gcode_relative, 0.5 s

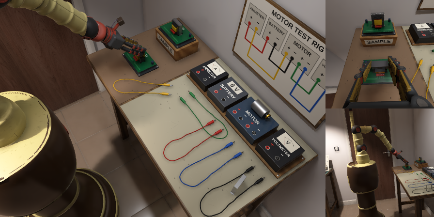R 666 103 937, 70 -13 -70, -18 -98 1, 54. Camera 119 -702 1851, 37 43 -83, 75 -66 -1

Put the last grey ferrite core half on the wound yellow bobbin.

G91 G1 X0.1 Y-0.1 Z-3.8 A0.1 B-0.3 C0.0 S42.5
